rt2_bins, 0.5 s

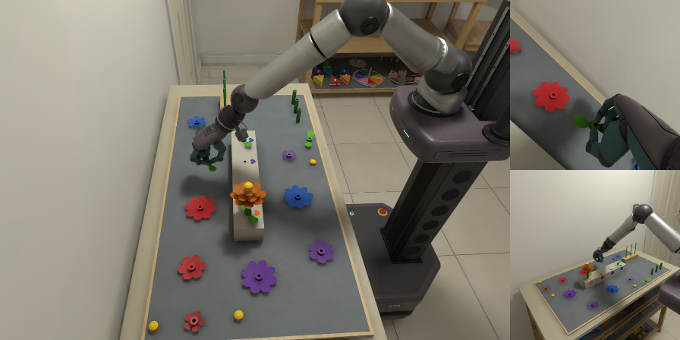R 724 65 79, 0 0 -100, 99 16 1, 4, tips 18 33 106, 18 60 108, 6 44 67, -10 41 60, -22 40 54. Base. Camera 646 812 819, -6 -69 -72, -100 6 2

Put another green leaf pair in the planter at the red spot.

0 77 170 133 128 128 128 253 128 128 128 128 128 128 128 128 128 128 128 128 128 128 128 128 128 128
